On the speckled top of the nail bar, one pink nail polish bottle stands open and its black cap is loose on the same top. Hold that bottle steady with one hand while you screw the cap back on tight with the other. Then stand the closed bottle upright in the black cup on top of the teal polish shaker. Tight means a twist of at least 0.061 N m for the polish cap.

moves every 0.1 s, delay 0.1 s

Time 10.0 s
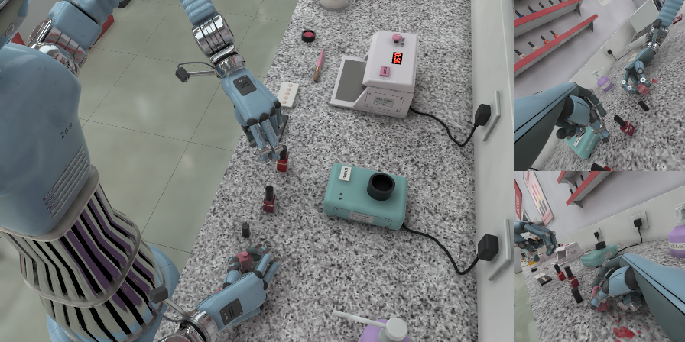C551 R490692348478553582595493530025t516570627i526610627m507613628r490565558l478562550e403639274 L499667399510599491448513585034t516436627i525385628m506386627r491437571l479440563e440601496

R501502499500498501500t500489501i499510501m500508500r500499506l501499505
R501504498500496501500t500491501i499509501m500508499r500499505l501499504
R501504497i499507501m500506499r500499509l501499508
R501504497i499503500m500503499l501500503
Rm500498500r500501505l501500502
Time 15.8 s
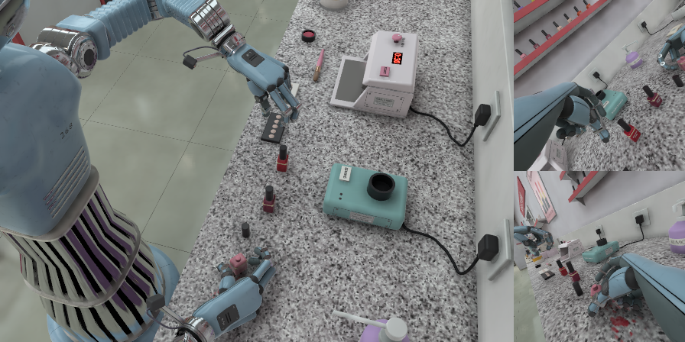C551 R487694346475553581594494533053t516559627i525636628m507620627r491563572l480561562e403639274 L507667421513599493425515564034t516436627i525385628m506386627r491437571l479440563e431646510

L491502456499507502500e533533470
L489499455499508501500e532527468
L488497456500509500500e530520468
L486496459501509500500e528515468
R500499500 L486495463501508499500e525511469
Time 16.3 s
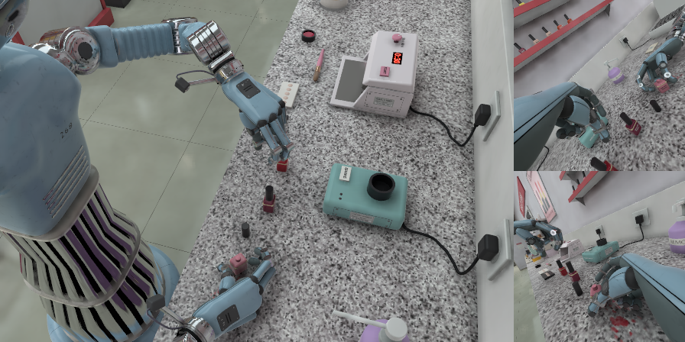C551 R487694346475553581594494533053t516559627i525636628m507620627r491563572l480561562e403639274 L501668397509599491434513574034t516436627i525385628m506386627r491437571l479440563e449663493

L486496468501507499500e520508473
L488497474501506499500e516505478
L491497482501505499500e511503484
L494497489
hold
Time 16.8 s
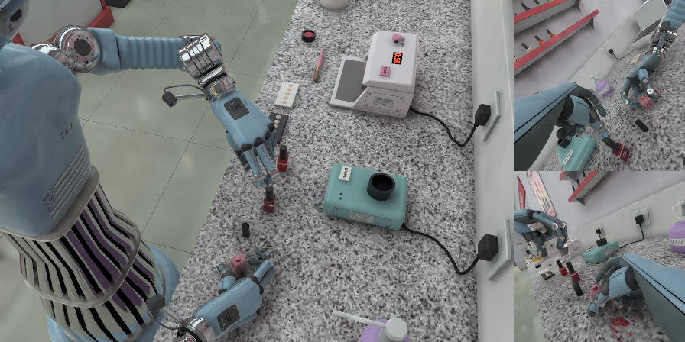C551 R487694346475553581594494533053t516559627i525636628m507620627r491563572l480561562e403639274 L495666382510599493444512582034t516436627i525385628m506386627r491437571l479440563e460666479

hold
hold
L500500500
Ri501492500 L499501497500498500500t500499500
R501500500500498499500i501488500 L496503490500491500500t500496500i500502500m500502500r500500499l501500499
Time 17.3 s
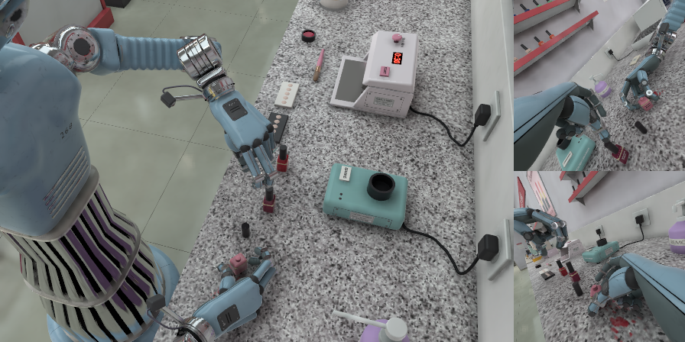C551 R487694346475553581594494533053t516559627i525636628m507620627r491563572l480561562e403639274 L495666381510599492443512581034t516436627i525385628m506386627r491437571l479440563e461666478

R502500500500497499500i501488500 L495506483500483500500t500499500i500501500m500500501r500500501l501500500
R502500500500497500500i500501500 L494509478500478500500t500495499i500503499m500503500r500500499l501500498
R502500501500497500500t500503500i500502500m500498500r499500499l500500499 L493512477501475499500t500499500i500502500r500500501l501500500
R502500501500497500500t499500500i500495500m500499500r499500500l500500501 L493517480501473499500
Rt500499500i500495500 L494522484500474500500t500501500
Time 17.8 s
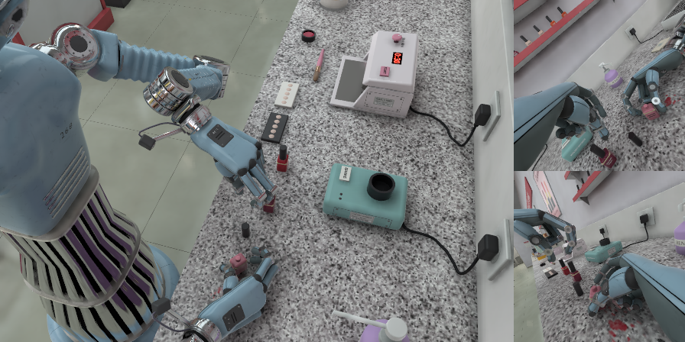C551 R488694346471553580592493538047t516560627i526628628m507619627r491563571l479561562e405639275 L492671371512599497417512555027t516432626i525388627m506389627r491437571l480440562e468670460

R501500500500499500500t500499500i500495500m500501500l501500501 L496526490500479500500
Ri500497500 L497528494500485499500
L499530497500492500500
Ri500498500 L499528499
L499521501
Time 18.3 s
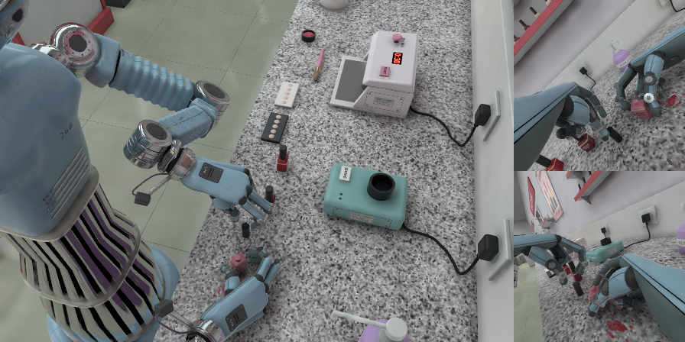C551 R488694346469553579592493540044t516559627i526620628m507619627r490563572l479561563e407639275 L491686367513599500405512528028t516433626i525389628m506389627r491437572l480440562e467678444

L500514501
L500507500
L500502500
hold
hold
R500500502500496500500t500505500i500495500m500495501 Lt500497502i500505500m500504501
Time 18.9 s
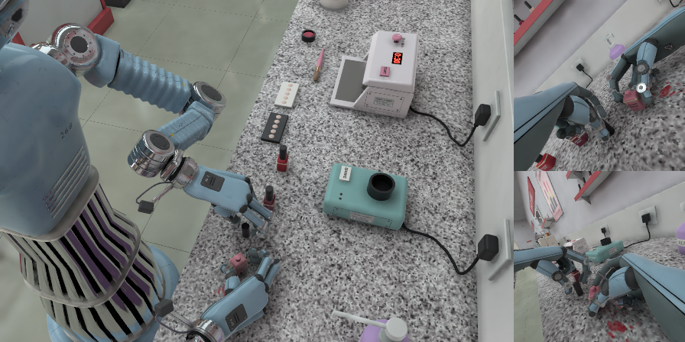C551 R488694346470553579592493540044t516559627i526620628m507619627r490563572l479561563e407639275 L491692367513599500405512528028t516433626i525389628m506389627r491437572l480440562e464681446

R500500502500493500500 Lt500495500
R500500501500495500500t500504499i500495500m500495500 Lt500494499i500505499m500505500
R500499501t500503499i500495500m500495500 L500498500i500505500m500505500
Rt500503499i500495500m500495500 L499491499i500505500m500505500
Rt500501500i500495500m500500499 L499483498500498500500t500499500i500505500m500505500e510487490
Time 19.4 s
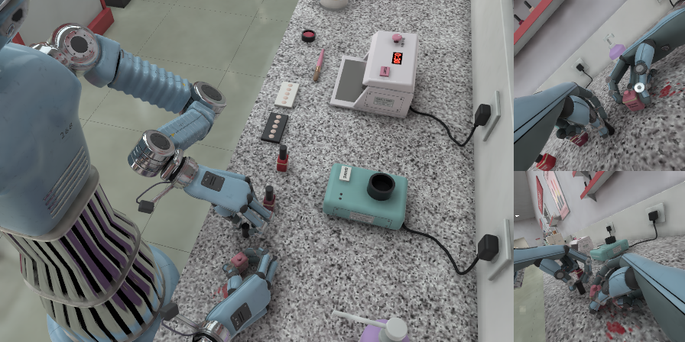C551 R488694347464552577589493546033t516564627i526613628m507614628r490563572l479561563e409640277 L491692367513599500405512528016t516427626i525395627m506395627r491437572l480440562e464681446

Ri500500499m500499500 L499481496500496500500i500505500m500505500e524466488
Rt500505500i500498500m500497499r500500498l501500499 L497482492500496500500t500503501i501500500m501500500e538432489
Rt501510499i499495499m500493499r500499496l501500496 L499483495501494500500t500500499i499502500m500501499r500500498l500500499e538411488
Rt501513498i499493499m500492498 L500482496501491501500t501494499i499503499m500503498r500501496l501500497e525419481
Rr500500496l501500496 L498478487500488501500t501490498i498506498m499506498l501500496e513423464
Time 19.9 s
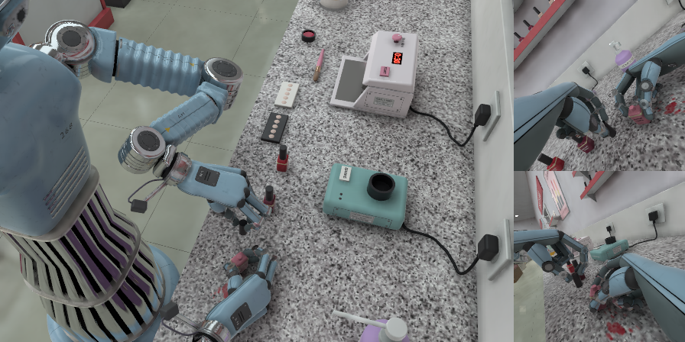C551 R488694347464552577589493546028t516567627i526611628m507612628r490563571l479561561e409639277 L490682365514599501403513522013t516428627i526399627m507398627r491437571l479440562e478654440

Rt500513498i499490499m500490498r500500496l501500497 L497474476500486501500r500500496l501500496e503424450
Rr500500496l501500497 L495479469500485500500t501490496i499509498m500509498r499500496l501500496e493442445
Rr500500496l501500497 L494490468500487500500t501490494r499500496e486463447
Ri499491498r500500496l500500497 L495502475500492500500r499500496l501500497e487480461
L496509484500496501500i499507499r500500496l500500497e491492476
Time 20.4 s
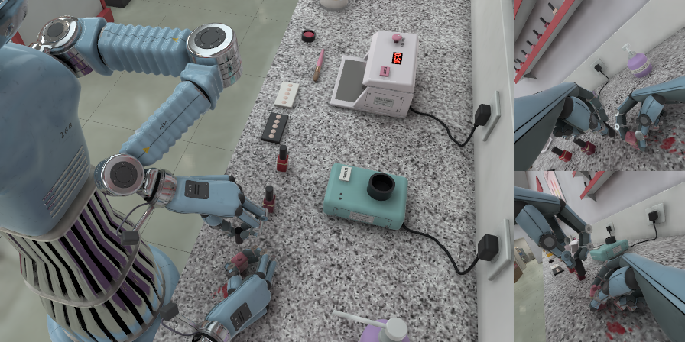C551 R488694347464552577589493546026t516568627i526610628m507611628r491562565l479561556e409639277 L488673352513599505401513496008t516425627i526402627m507400627r491438565l479439556e478621415

Rt501512497r499500496l500500497 L498508493r500500496l500500497e496497490
Le499498498
Lr499499498l500499498
Rr500502498l500502498
L500499500500500499500
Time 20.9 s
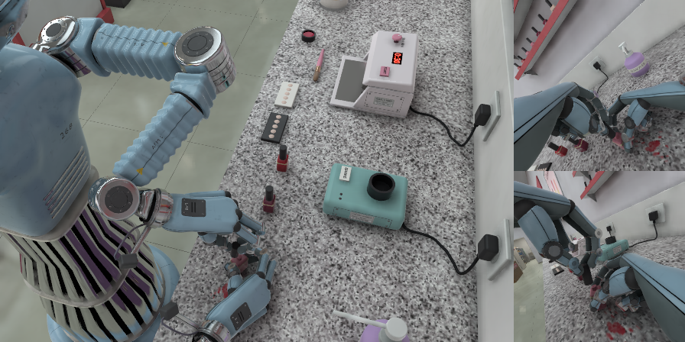C551 R488694347464552577589493546027t516567626i526610628m507611628r490561560l478561552e410640277 L487676348511599505401512492008t516425625i526402628m507401627r491438560l479439553e476618408

L500501501499500493500r500498499l501499498e497497494
Rt502512498r499502499l501500500 L500503502497500487500e494492489
L499505502497500490500e493492488
L499506501499500496500t500490497i498507498r499498499e496495493
L500506500e497496495
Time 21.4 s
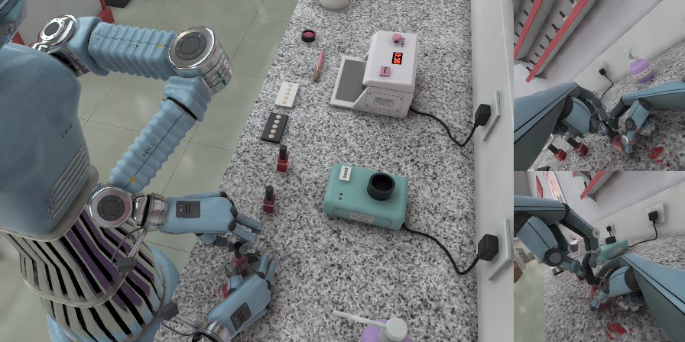C551 R488694347464552577589493546027t516568626i526610628m507611628r490564558l478563551e409639277 L488677348524597502403525492008t516425625i526402628m507401627r491437558l479437551e474616405

L500505500e498496497
L499505500e498497497
L499506501e498497497
Le498498497
hold
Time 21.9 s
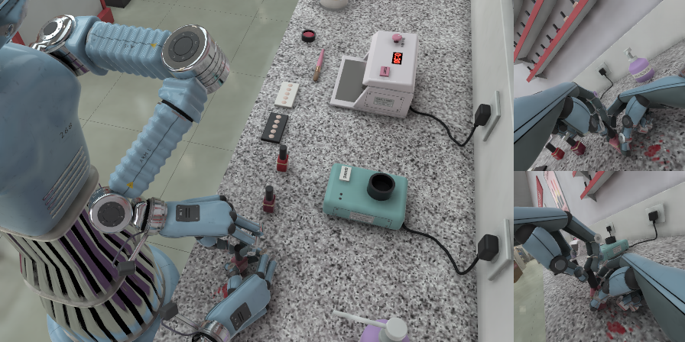C551 R488694347464552577589493546027t516568626i526610628m507611628r490564558l478563551e409640277 L488679348526597502404526492007t515425626i526402627m507401627r490435558l478437550e472613403

hold
L500501501e500497501
L500498501e498491500
L500495501e496489498
L500492500e496486499
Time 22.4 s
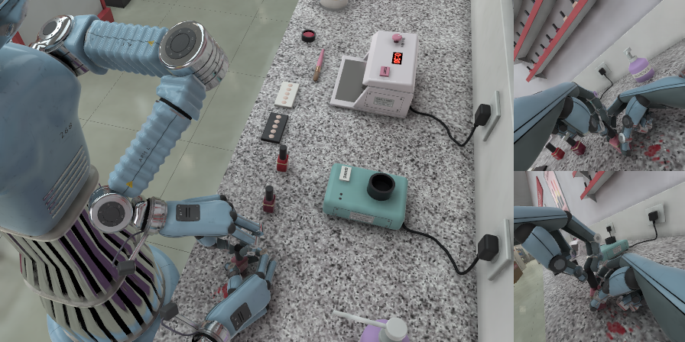C551 R488694347464552577589493546027t516568627i526610628m507611628r490564558l478563551e409640277 L488679348525597502404525492007t515425626i526402627m507401627r490435558l478437550e471611402

L500494500
hold
L500499500
hold
hold
hold
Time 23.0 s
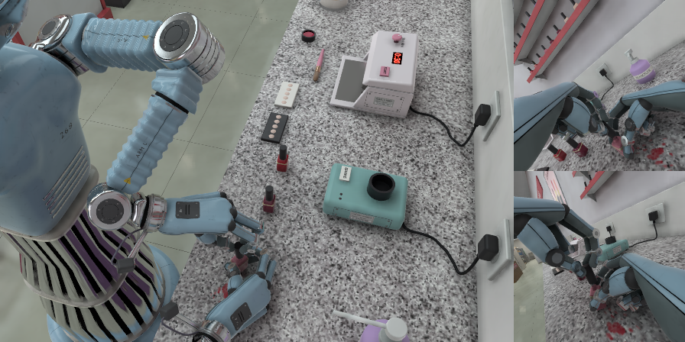C551 R488694347464552577589493546027t517568627i526610628m507611628r490564558l478563551e410639277 L488677348525597502404525492007t515425626i526402628m507401627r490435558l478437550e470607402

L500501501501500502500
L500503501501500504500e499494502
L500504501e497492499
L500503501e497494498
L499504500e498499497
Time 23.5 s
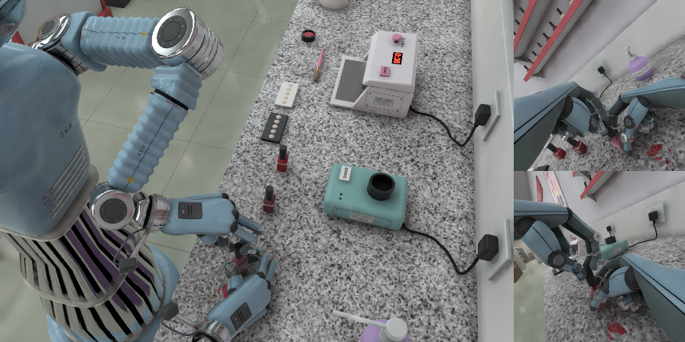C551 R488694347464552577589493546027t517568627i526610628m507611628r490564558l478563551e409639277 L488678348522598503403522492007t515425626i526402628m507401627r490435558l478437550e470606402

L499504500t502491496i498507497e499502497
L500504500
L500505501
L500505501
hold
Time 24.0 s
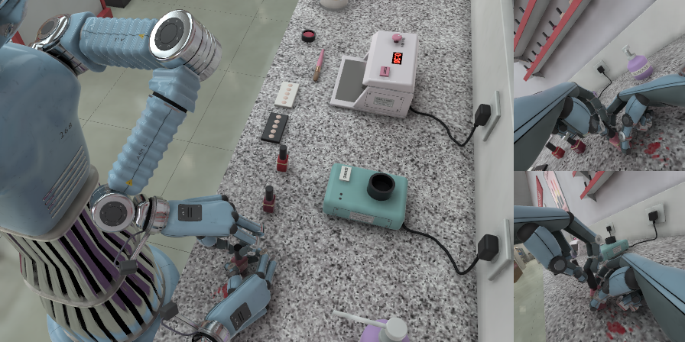C551 R488694347464552577589493546027t516568627i526610628m507611628r490564558l478563551e409640277 L488680348522597503403522492007t516426625i526403627m507401627r490435558l478437550e469606401

hold
L500501500
L500498500
L501497500
hold
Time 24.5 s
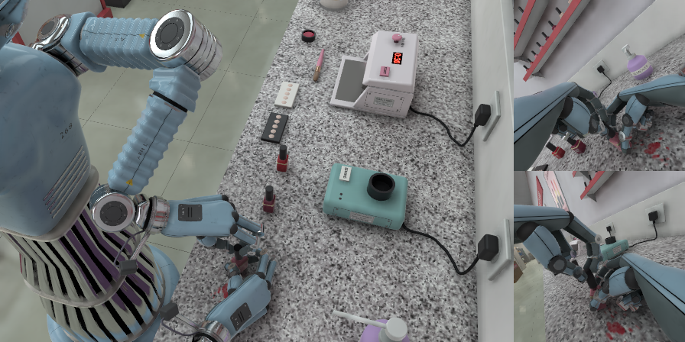C551 R488694347464552577589493546027t517568627i526610628m507611628r490564558l478563551e409640277 L488679348522598503403522492008t516426625i526403627m507401627r490435558l478437550e469606401

hold
L500501500
L500503500
hold
L499502501
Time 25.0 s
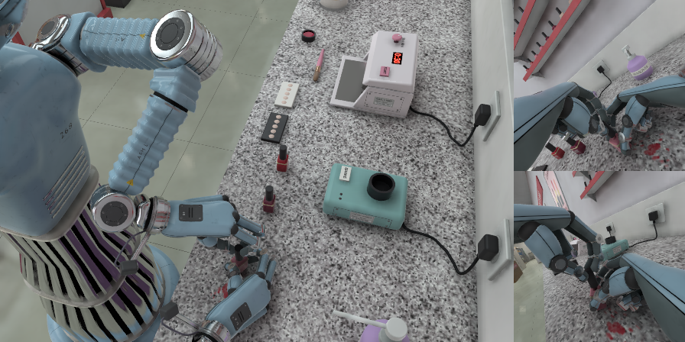C551 R488694347464552577589493546027t516568627i526610628m507611628r490564558l478563551e409639277 L488679348522598503403522492007t516426625i526402627m507401627r490435558l478437550e469606401

hold
hold
L500500501
L500498501
L500498502
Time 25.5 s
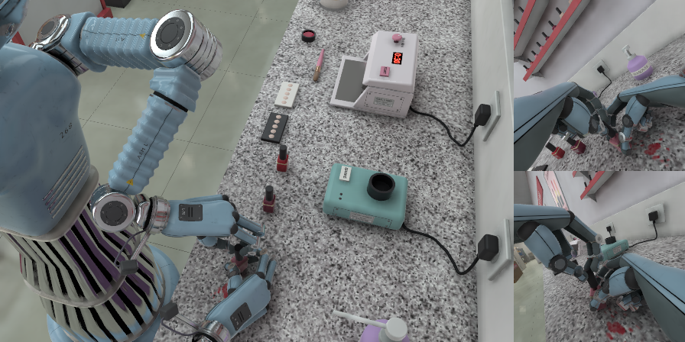C551 R488694347464552577589493546027t516568627i526610628m507611628r490564558l478563551e409640277 L488679348522598503403522492007t516426625i526402627m507401627r490435558l478437550e469606401

L500499502
hold
L500502501
hold
L500501501
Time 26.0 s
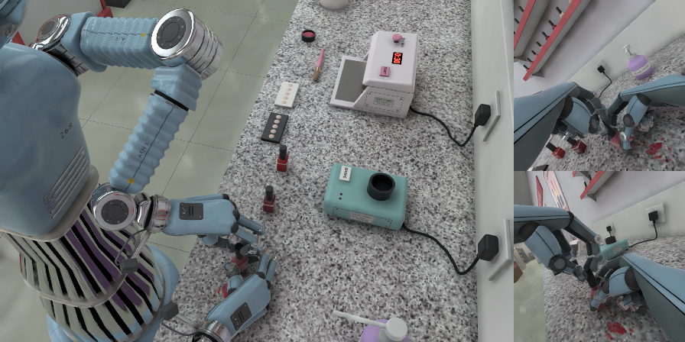C551 R488694347464552577589493546027t517568627i526610628m507611628r490564558l478563551e409639277 L488679349522598503403522492007t516426625i526402627m507401627r490435558l478437550e470606402

L500501502
L499501502
L499501500t501491497m499508496
L500502499
L500502499
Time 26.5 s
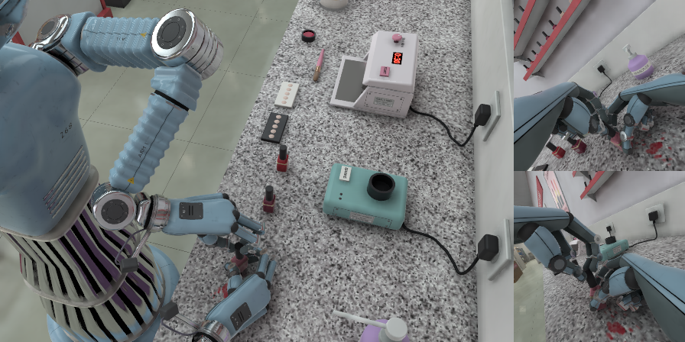C551 R488694347464552577589493546027t516568627i526610628m507611628r490564558l478563551e409640277 L488679349522598503403522492007t516426626i525403627m506402627r490435558l478437550e470606402

L500503500
hold
hold
L499500500
L499498500
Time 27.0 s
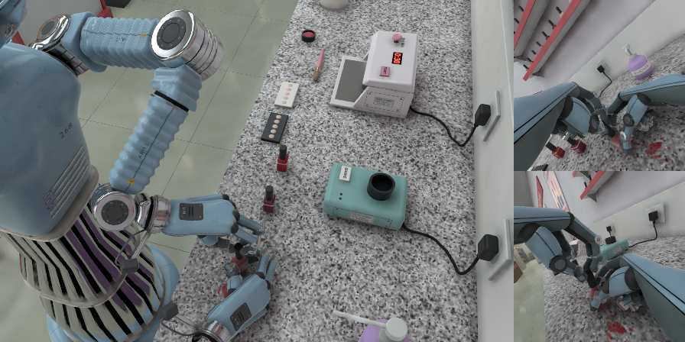C551 R488694347464552577589493546027t516568626i526610628m507611628r490564558l478563551e409640277 L488680349522598503403522492007t516426626i525403627m506402626r490435558l478437550e470606402

L500498500
L500498500
hold
L500500500
L500502500
L500503500
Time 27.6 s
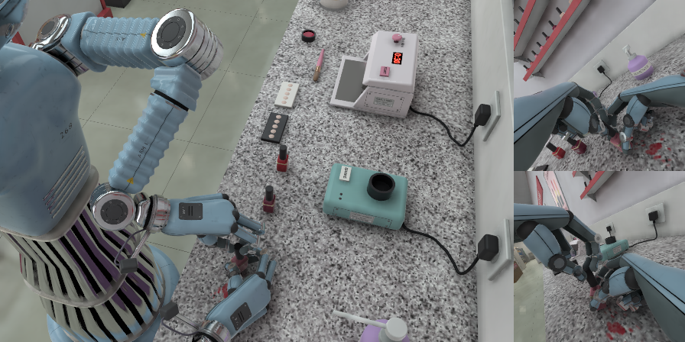C551 R488694347464552577589493546027t517568627i526610628m507611628r490564558l478563551e409639277 L488679348522598503403522492007t516426626i525403627m506402626r490435558l478437550e470606402

L499503500
L499504501
L500504501
hold
hold
